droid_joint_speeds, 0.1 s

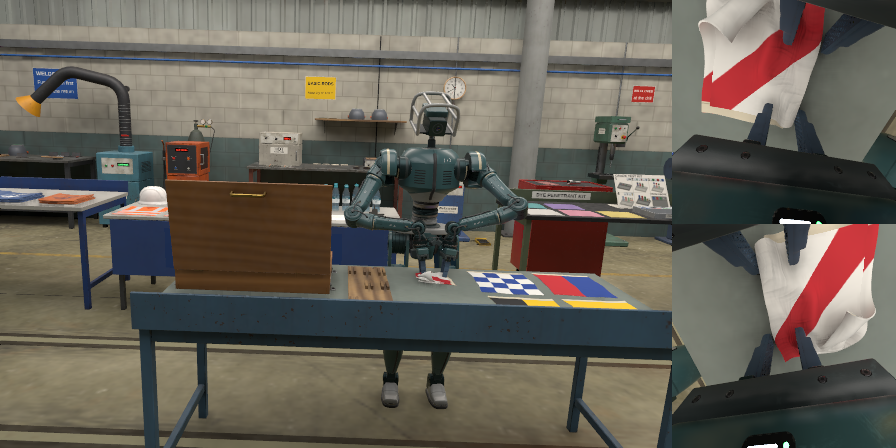R joints 38 31 -79 110 41 -80 -17, 328 -57 5, 7 14 -99, 100 3 8, 32. L joints 61 26 -105 108 50 -66 3, 333 36 6, 9 -14 -99, -100 -1 -9, 32. Torso joints 483. Base. Camera 2491 -476 663, -98 1 -20, 0 100 3

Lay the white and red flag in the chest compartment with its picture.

[0.01, -0.02, 0.02, -0.05, 0.03, 0.00, 0.00, 0.71, 0.00, 0.00, 0.02, -0.02, 0.00, 0.00, 0.02, 0.71, 0.000, 0.000, 0.000, 0.00]
